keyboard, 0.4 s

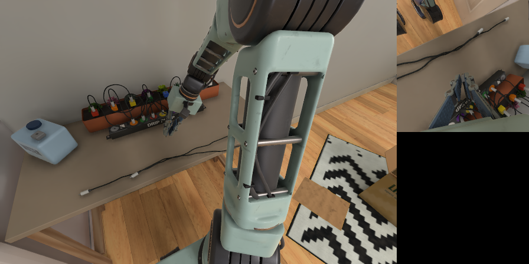R -113 480 481, -44 90 0, -87 -43 -25, 11. Base. Camera 1348, 0 71 70, 100 0 0

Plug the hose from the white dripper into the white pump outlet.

> d25 r1 w27 i15 q5 x11
